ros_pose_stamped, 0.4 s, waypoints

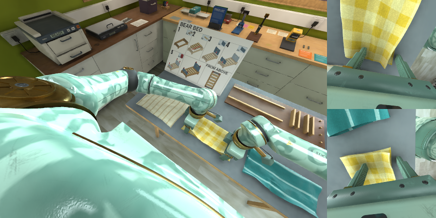R 372 -98 18, 0 0 -100, -100 2 0, 75. L 381 89 18, -1 1 -100, -100 0 1, 75. Base. Head 37 56. Camera 97 43 544, 44 34 -83, 60 -80 0
right_pose: {position: {x: 0.3718, y: -0.0978, z: 0.0183}, orientation: {x: 0.701, y: -0.714, z: 0.000, w: 0.003}}
right_gripper: {position: 0.0746}
left_pose: {position: {x: 0.3813, y: 0.0887, z: 0.0176}, orientation: {x: -0.707, y: 0.707, z: 0.008, w: 0.002}}
left_gripper: {position: 0.0746}
base: {forward: 0.0000, left: 0.0000, turn_left: 0.000}
head: {pan: 0.649, tilt: 0.981}

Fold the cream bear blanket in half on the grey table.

right_pose: {position: {x: 0.2925, y: -0.0988, z: 0.0413}, orientation: {x: 0.701, y: -0.714, z: 0.000, w: 0.003}}
left_pose: {position: {x: 0.3024, y: 0.0862, z: 0.0401}, orientation: {x: -0.707, y: 0.707, z: 0.008, w: 0.002}}
